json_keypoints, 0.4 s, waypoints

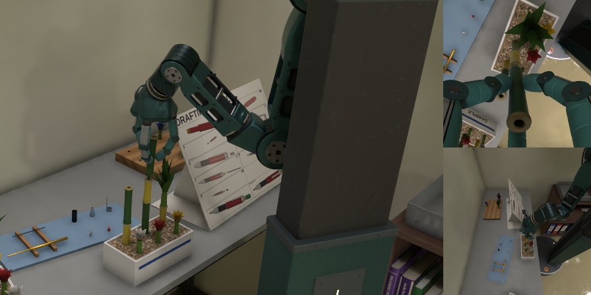R 238 243 270, 0 0 -100, -94 -33 0, 14, tips 0 -16 151, 14 8 152, -12 7 151. Base. Camera -1099 755 988, 80 -41 -43, -41 -91 10
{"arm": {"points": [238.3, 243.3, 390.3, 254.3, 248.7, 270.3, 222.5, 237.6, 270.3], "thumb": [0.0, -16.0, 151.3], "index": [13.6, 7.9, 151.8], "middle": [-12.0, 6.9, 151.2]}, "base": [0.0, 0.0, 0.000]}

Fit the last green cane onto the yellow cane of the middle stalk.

{"arm": {"points": [238.2, 243.2, 386.8, 247.8, 246.4, 266.9, 228.9, 239.9, 266.8], "thumb": [0.0, -10.2, 148.9], "index": [9.0, 3.3, 149.2], "middle": [-6.7, 5.7, 149.0]}, "base": [0.2, 0.0, 0.000]}
